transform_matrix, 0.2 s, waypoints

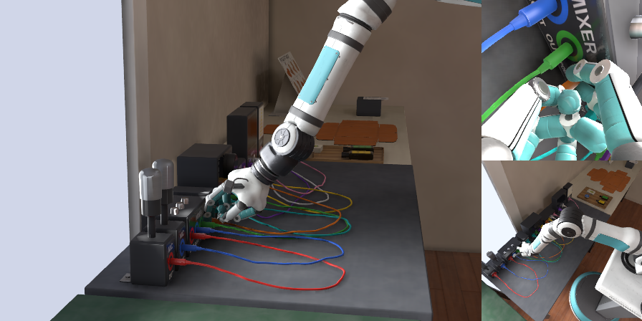R 757 188 35, 67 -7 -74, 14 -97 21, 21, tips 0 14 124, 19 -5 147, 15 17 146, 15 -11 103, 22 8 79. Base. Camera 407 1730 519, 18 -96 -21, -98 -19 0
matrix: 0.733 0.141 0.665 0.757 0.245 -0.967 -0.065 0.188 0.634 0.211 -0.744 0.035; gripper: 0.021; thumb: 0.000 0.014 0.124; index: 0.019 -0.005 0.147; middle: 0.015 0.017 0.146; ring: 0.015 -0.011 0.103; little: 0.022 0.008 0.079
base: 0.000 0.000 0.000

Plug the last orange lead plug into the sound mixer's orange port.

matrix: 0.732 0.140 0.666 0.765 0.243 -0.968 -0.065 0.190 0.636 0.209 -0.743 0.040; gripper: 0.031; thumb: 0.000 0.028 0.101; index: 0.021 -0.005 0.148; middle: 0.012 0.018 0.146; ring: 0.013 -0.017 0.093; little: 0.020 0.006 0.094
